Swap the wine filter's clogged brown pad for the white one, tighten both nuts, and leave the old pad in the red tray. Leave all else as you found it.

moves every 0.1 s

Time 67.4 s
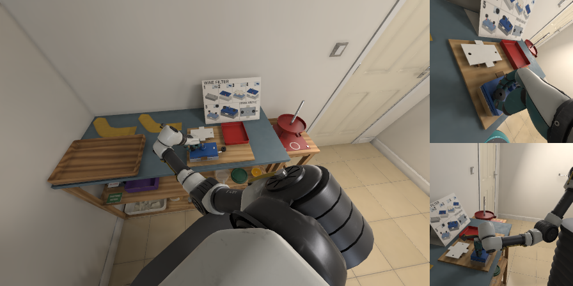C550 R466662379500600500569500572023t515528624i524566626m506566625r491540562l479539556e494620294 E459550

R500498499500442500500r500500497l500500498
R500498499500437500500r500500497l500500498
R500498499500437500500
R500498499501438500500
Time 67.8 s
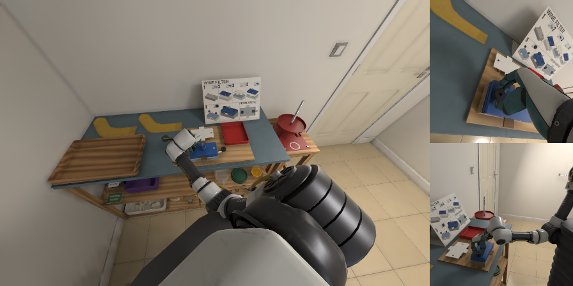C550 R466662379501600499498501600023t516528624i523566626m505565625r491540558l479540553e508628288 E459550

R500498499501438501500r499501498l500501499
R500498499500439501500
R499498499499440500500
R499498499499440500500r500502499l500501499
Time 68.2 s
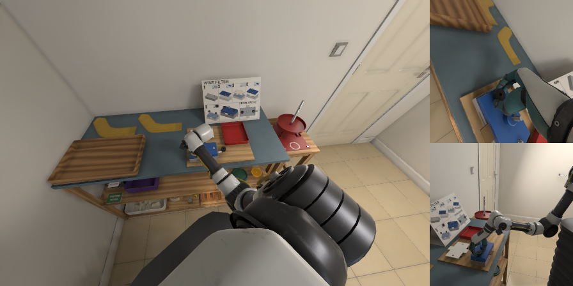C550 R466662379501600500427500568023t516527624i523566626m505565625r490541557l479541552e524628296 E459550

R499498499499439500500
R499498499499438500500
R499498499499437500500
R500498499499438501500
